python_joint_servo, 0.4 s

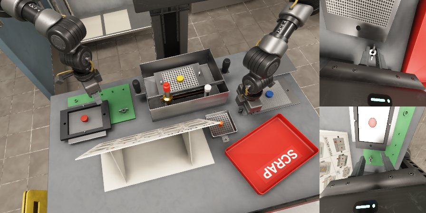R joints 115 51 -122 115 -73 6 39, 478 -380 151, 5 -3 -100, -93 -37 -4, 46. L joints 94 16 -123 80 -59 10 68, 582 188 14, 0 0 -100, 100 6 0, 18. Torso joints 765. Base. Camera 996 -152 865, -51 0 -86, 16 98 -9
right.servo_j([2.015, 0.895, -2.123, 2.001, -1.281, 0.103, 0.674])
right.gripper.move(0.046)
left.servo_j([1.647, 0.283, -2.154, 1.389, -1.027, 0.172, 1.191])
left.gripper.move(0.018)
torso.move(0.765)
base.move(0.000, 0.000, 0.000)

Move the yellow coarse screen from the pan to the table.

right.servo_j([2.037, 0.730, -2.076, 2.189, -1.249, 0.071, 0.718])
left.servo_j([1.647, 0.283, -2.154, 1.389, -1.027, 0.172, 1.190])
left.gripper.move(0.000)
